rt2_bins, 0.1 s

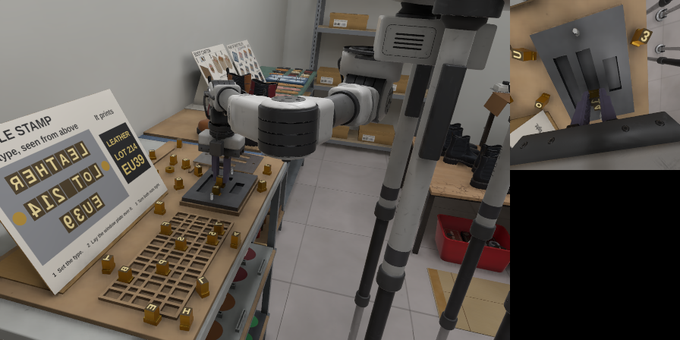R 570 52 69, -1 0 -100, -100 2 1, 17. Base. Camera 268 891 502, 22 -88 -42, -96 -27 6

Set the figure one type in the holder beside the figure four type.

0 128 128 128 128 128 128 255 128 128 128
